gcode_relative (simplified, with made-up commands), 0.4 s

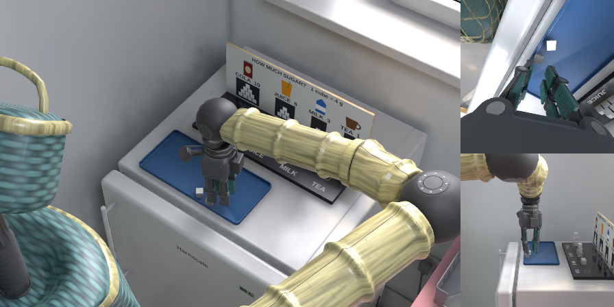R 605 66 901, 1 -1 -100, 96 29 0, 24. Base. Camera -217 -559 2236, 53 38 -76, 59 -81 0

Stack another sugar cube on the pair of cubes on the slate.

G91 G1 X-5.8 Y3.2 Z-2.1 A0.0 B0.0 C0.5 S23.7
